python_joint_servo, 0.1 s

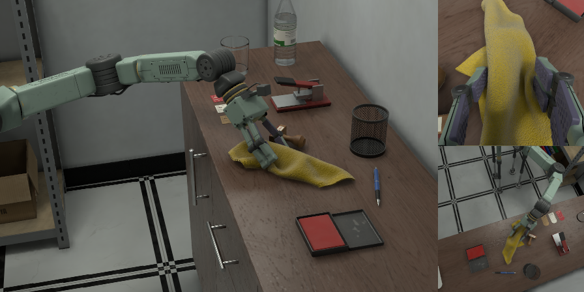R joints -29 89 72 81 87 57 -5, 895 -266 850, 39 -67 -63, -76 -62 18, 60. Torso joints 476. Camera 514 -1591 1726, 16 83 -53, 98 -21 -4
arm.servo_j([-0.507, 1.550, 1.255, 1.421, 1.513, 1.002, -0.082])
arm.gripper.move(0.060)
torso.move(0.476)

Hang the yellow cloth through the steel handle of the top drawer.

arm.servo_j([-0.506, 1.551, 1.254, 1.420, 1.512, 1.003, -0.082])
arm.gripper.move(0.050)
